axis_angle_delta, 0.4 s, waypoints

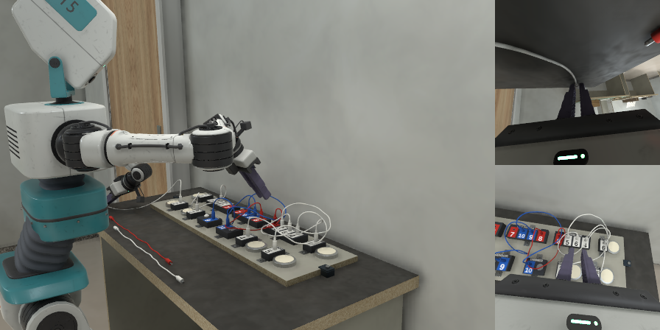R 554 -234 180, 58 -1 -82, 0 -100 2, 18. L 304 521 21, -37 73 -58, -89 -45 0, 11. Base. Camera -234 -1322 554, 55 81 -21, 82 -56 -3

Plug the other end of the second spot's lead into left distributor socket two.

right position: 0.0 0.0 0.0
left position: 2.3 -1.9 7.6; rotation: -0.58 -0.73 0.37 11.9; gripper: 0.0
base: 0.0 0.0 0.0
